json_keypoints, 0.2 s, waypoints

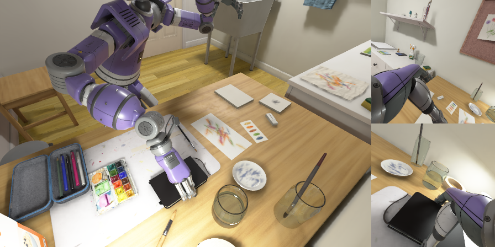R 476 -585 16, 7 6 -100, 80 -60 2, 96, tips 15 -17 120, 21 104 125, 4 97 125, -13 97 122. L 470 55 357, 23 -76 -60, -97 -20 -11, 96, tips 15 12 123, 21 -106 124, 4 -106 125, -13 -107 122. Camera 568 -863 567, -21 68 -70, 95 30 1
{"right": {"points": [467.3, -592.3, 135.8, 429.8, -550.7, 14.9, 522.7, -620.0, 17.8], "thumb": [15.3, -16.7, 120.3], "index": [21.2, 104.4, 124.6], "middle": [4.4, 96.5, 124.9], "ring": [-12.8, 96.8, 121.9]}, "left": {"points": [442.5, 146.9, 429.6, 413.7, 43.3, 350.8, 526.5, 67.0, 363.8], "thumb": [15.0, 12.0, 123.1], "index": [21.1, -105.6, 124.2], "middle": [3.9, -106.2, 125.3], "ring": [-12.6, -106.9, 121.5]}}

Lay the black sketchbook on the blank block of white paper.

{"right": {"points": [469.4, -592.7, 131.9, 432.9, -553.1, 11.9, 519.1, -617.4, 12.7], "thumb": [14.9, -13.5, 121.3], "index": [21.1, 103.2, 124.4], "middle": [4.4, 96.0, 124.9], "ring": [-12.7, 96.9, 121.9]}, "left": {"points": [442.5, 146.4, 429.6, 413.7, 42.9, 350.8, 526.5, 66.5, 363.8]}}
